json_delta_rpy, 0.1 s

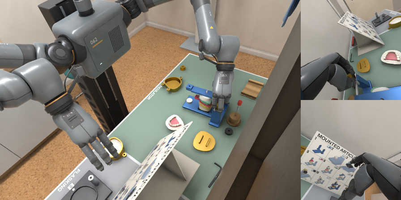R 468 -379 309, -1 0 -100, 98 -17 -1, 96, tips 17 -13 122, 29 106 123, 6 107 125, -18 107 121. L 634 39 139, 4 -2 -100, -39 92 -3, 12, tips 17 -34 123, 24 -56 122, 6 -69 125, -14 -42 56. Base. Camera 789 -471 766, -47 47 -75, 80 59 -14

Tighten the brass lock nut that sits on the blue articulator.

{"left": {"grip": 0.18, "thumb": {"thumb_x": -0.1, "thumb_y": 3.5, "thumb_z": 0.0}, "index": {"index_x": 0.7, "index_y": -4.4, "index_z": 0.4}, "middle": {"middle_x": 0.0, "middle_y": -2.8, "middle_z": -0.5}, "ring": {"ring_x": -0.1, "ring_y": 0.0, "ring_z": 1.0}}}
